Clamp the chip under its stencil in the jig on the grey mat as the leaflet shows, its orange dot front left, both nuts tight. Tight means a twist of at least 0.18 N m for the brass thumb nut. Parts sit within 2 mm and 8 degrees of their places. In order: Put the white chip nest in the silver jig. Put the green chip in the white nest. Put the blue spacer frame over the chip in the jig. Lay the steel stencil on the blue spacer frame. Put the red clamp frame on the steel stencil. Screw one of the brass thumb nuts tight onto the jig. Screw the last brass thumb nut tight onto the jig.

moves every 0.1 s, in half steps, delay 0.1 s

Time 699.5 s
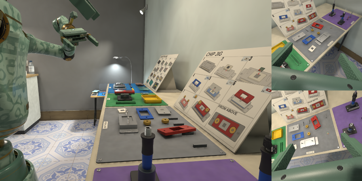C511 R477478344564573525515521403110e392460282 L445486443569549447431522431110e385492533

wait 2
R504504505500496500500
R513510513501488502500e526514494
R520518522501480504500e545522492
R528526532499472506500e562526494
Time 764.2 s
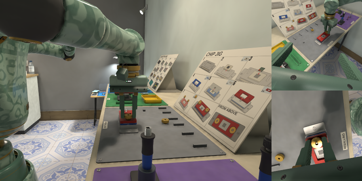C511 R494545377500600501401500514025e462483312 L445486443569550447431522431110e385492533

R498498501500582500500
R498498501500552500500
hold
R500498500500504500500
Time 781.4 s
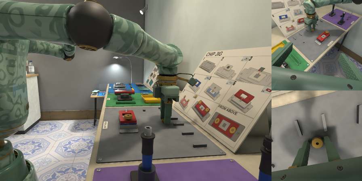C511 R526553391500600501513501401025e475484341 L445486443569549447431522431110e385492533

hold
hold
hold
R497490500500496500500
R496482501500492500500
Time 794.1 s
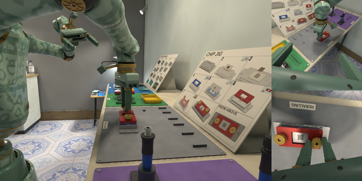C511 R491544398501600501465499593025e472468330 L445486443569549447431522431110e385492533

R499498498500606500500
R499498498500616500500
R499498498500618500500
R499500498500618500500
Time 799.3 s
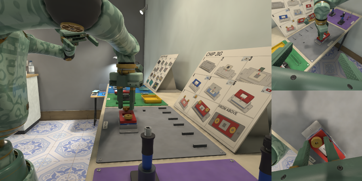C511 R491544398501600501597500476033e472476328 L445486443569549447431522431110e385492533

R499498498500384500500e500476503
R499498498500384500500
R500498500500382500500
R500498500500382500500
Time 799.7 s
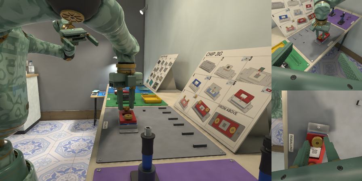C511 R491544398501600501580499560033e472472329 L444486443569549447431522431110e385492533

R500498500500382500500
R498500501499382498500
R497500500499384498500
R499498498498396501500
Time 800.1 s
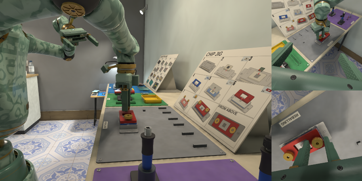C511 R491544398501600501504499600033e472469330 L445486443569550447431522431110e385492533

R500498500498420501500
R500498500500450500486
R499498498500478500500
hold
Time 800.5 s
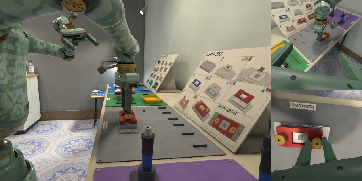C511 R491544398501600501454500589025e472467331 L445486443569549447431522431110e385492533

R499500498500500500500
R499500498500514500493
R499500498500538500504
R499500498500568500500
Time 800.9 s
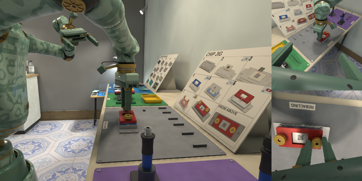C511 R491544398501600501465499594025e472468331 L445486443569549447431522431110e385492533

R500500497500596500500
R500500497500612500500
R500500497500618500500
R500500497500618500500e499508496
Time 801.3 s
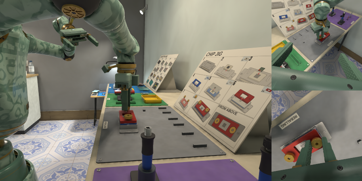C511 R491544398500600501531499595025e472470330 L445486443569549447431522431110e385492533

R500500497500618500500
R499500496500620500500
R499500496500620500500
R499500496499618498500
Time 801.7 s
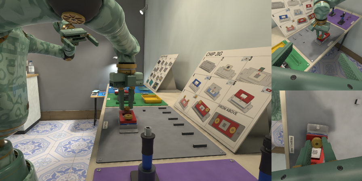C511 R491544398500600501593500536025e472472329 L445486443569549447431522431110e385492533

R499500496499618498500
R497500497500620500500
R499500498500618500500
R499500498500618500500
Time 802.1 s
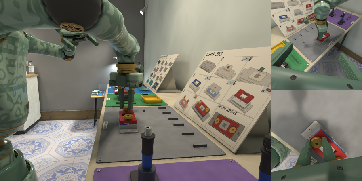C511 R491544398501600501581500441025e472477328 L445486443569550447431522431110e385492533

R499500498500618500500
R499500498500618500500e500510500
R499500498500618500500
R499500498500618500500
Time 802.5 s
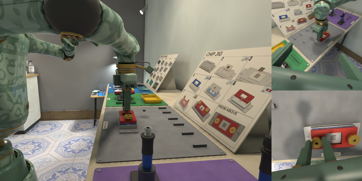C511 R491544398501600501517501401025e472479328 L445486443569549447431522431110e385492533

R499500498500618500500
R499500498500618500500
R499500498500618500500
R499500498500618500500
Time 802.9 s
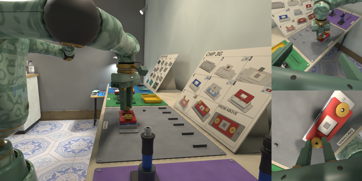C511 R491544398501600500426501433025e471484328 L445486443569549447431522431110e385492533

R499500498502618499500
R497500497502618499500
R497500497500616500500
R497500497500604500500e498512501
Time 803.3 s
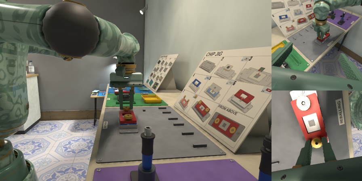C511 R491544398501600501400501503025e471488328 L445486443569549447431522431110e385492533

R497500497500582500500
R497500497500552500500
R497500497500522500500
hold
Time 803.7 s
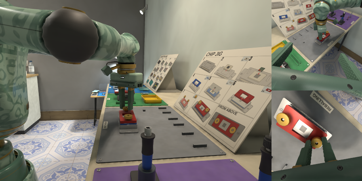C511 R491544398501600501416501554025e470491328 L445486443569549447431522431110e385492533

hold
R497500497498500501510
R497500497498500501509
R498498501500494500500
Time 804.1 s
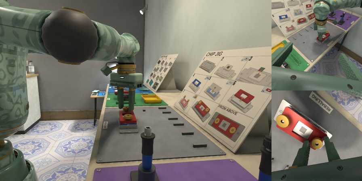C511 R491544397501600500416500554034e470491328 L445486443569550447431522431110e385492533

R498498501500474500500
R498498501500448500500
R500500500500418500500
R500500500500396500500
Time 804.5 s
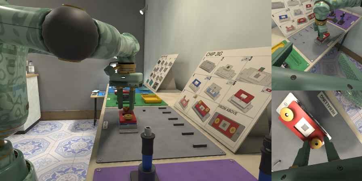C511 R491544398501600501402500519034e471489328 L445486443569549447431522431110e385492533

R500498500500386500500
R499498498500382500500
R499500498500382500500
R499498498500382500500
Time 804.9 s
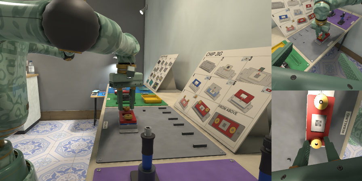C511 R491544398500600501416501446034e471486328 L445486443569549447431522431110e385492533

R500498500500382500500
R500500500499382498500e504476505
R498500501500382500500
R497498500500382500500
